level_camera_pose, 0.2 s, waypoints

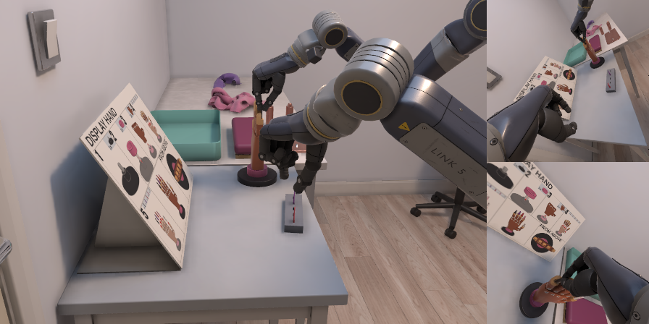R 49 275 1030, -16 98 14, -98 -17 10, 0, tips 15 41 124, 17 52 126, 7 45 63, -10 43 56, -22 42 51. L 75 271 590, -10 98 17, 49 20 -85, 11, tips 15 -28 124, 15 -66 126, 6 -44 74, -10 -40 66, -21 -39 59. Base. Camera 494, 0 38 92, 100 0 0
R512569507484598514402483510000t500500500i500500500m500500500r500500500l500500500 L519568397490598517549520415011t500500500i500500500m500500500r500500500l500500500 B500500500

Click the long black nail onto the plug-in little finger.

R512570507485598514402483510000t503512496i502487495l501499500 L519568398490598517549520415011m500500499
